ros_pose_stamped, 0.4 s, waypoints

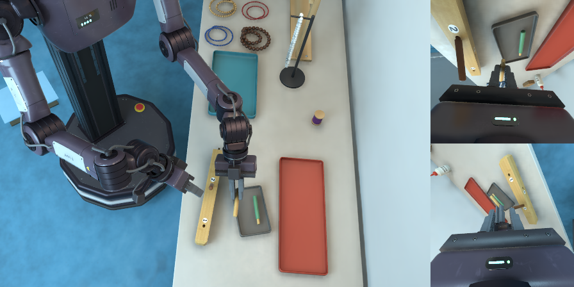R 611 -72 185, 45 40 -80, -84 -12 -53, 32. L 675 39 90, 50 -30 -81, 73 66 20, 11. Camera 949 -371 1334, -31 34 -89, 66 75 5
right_pose: {position: {x: 0.6110, y: -0.0716, z: 0.1853}, orientation: {x: -0.746, y: 0.587, z: -0.055, w: 0.311}}
right_gripper: {position: 0.0320}
left_pose: {position: {x: 0.6746, y: 0.0393, z: 0.0896}, orientation: {x: 0.411, y: 0.859, z: -0.031, w: 0.304}}
left_gripper: {position: 0.0108}

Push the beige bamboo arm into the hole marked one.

right_pose: {position: {x: 0.6186, y: -0.0589, z: 0.1833}, orientation: {x: -0.745, y: 0.587, z: -0.055, w: 0.311}}
left_pose: {position: {x: 0.6512, y: 0.0192, z: 0.1300}, orientation: {x: 0.588, y: 0.724, z: 0.001, w: 0.361}}
left_gripper: {position: 0.0000}
